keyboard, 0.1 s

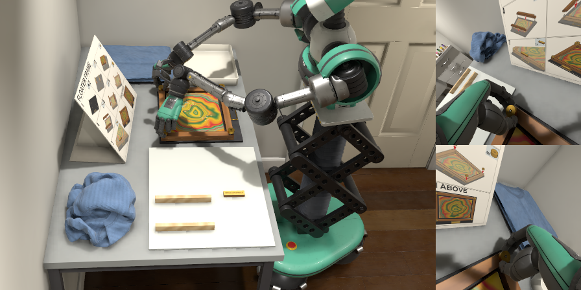R -140 1251 1898, 0 100 0, -71 0 70, 19, tips 15 29 124, 24 62 126, 6 64 126, -10 41 66, -21 39 59. L -107 1254 1607, 0 100 1, 43 0 90, 19, tips 15 -29 125, 24 -64 125, 7 -63 126, -10 -41 66, -21 -39 59. Base. Camera 1300, 4 63 78, 100 -7 0

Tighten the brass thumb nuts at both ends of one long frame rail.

R> x17 thumb 0 6 -2 index 0 -3 -1 middle -1 -3 0 little 1 0 0 L> d1 e7 x18 thumb 1 -9 -4 index -1 3 -2 middle 0 4 -2 little 1 0 -1
